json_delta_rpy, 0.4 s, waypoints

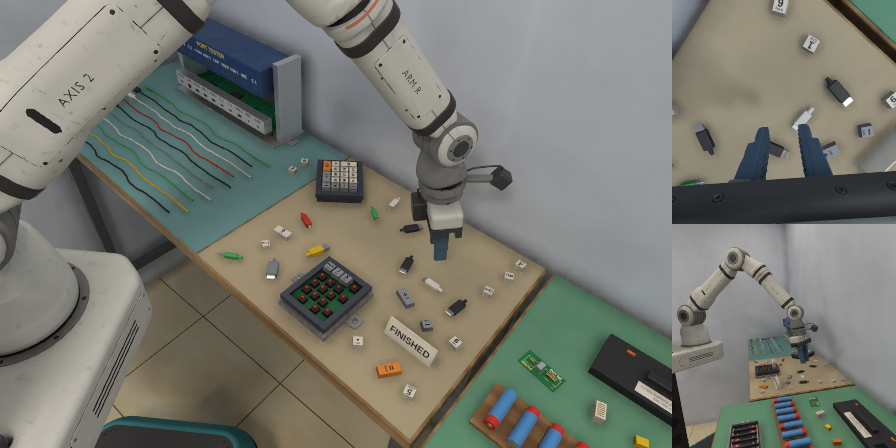R 312 -558 899, 2 -15 -99, -99 -10 0, 28. Base. Camera -259 -408 1479, 72 3 -69, 9 -100 4

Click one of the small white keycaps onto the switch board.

{"arm": {"position": {"x": 27.6, "y": -113.1, "z": -11.4}, "rotation": {"roll": -7.7, "pitch": -1.0, "yaw": 32.6}}, "base": {"forward": 0.2, "left": -0.1, "turn_left": 0.0}}
